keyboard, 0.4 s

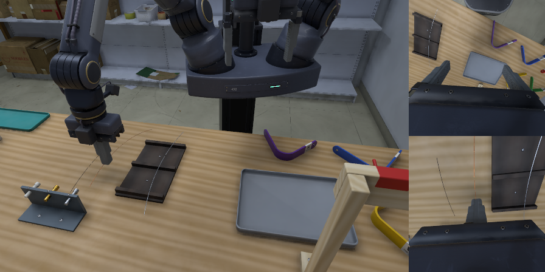R -256 422 458, -1 100 -4, 97 0 -23, 0. L 101 198 503, 0 100 0, 100 0 8, 110. Base. Camera 483, -2 62 78, 100 4 0

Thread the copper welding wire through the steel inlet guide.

R> a18 w2 e1
